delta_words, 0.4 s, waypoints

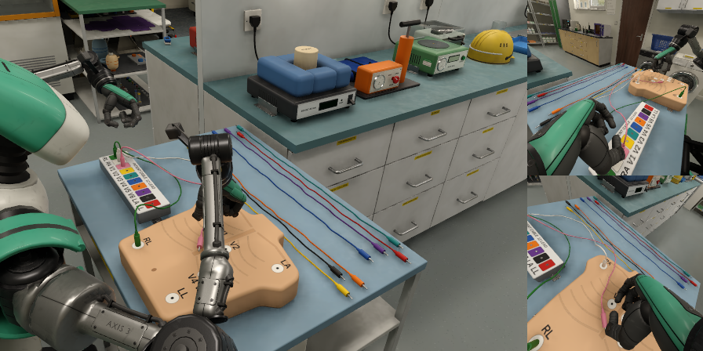R -92 563 715, -35 94 -7, 56 27 78, 6, tips 17 32 107, 18 63 108, 6 43 74, -10 40 66, -22 39 60. L -365 548 1072, 1 74 -68, -100 1 0, 5, tips 18 -32 106, 18 -61 107, 7 -43 74, -10 -40 66, -21 -39 60. Base. Camera 1523, 3 53 84, 100 -5 0

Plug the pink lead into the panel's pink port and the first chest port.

R left 3 near 6 tipnear 9 cw 9 tipright 9t500500500i500499500m500500500r500500500l500500500 L down 1 open 1t500500500i500500500m500500500r500500500l500500500 B500500500
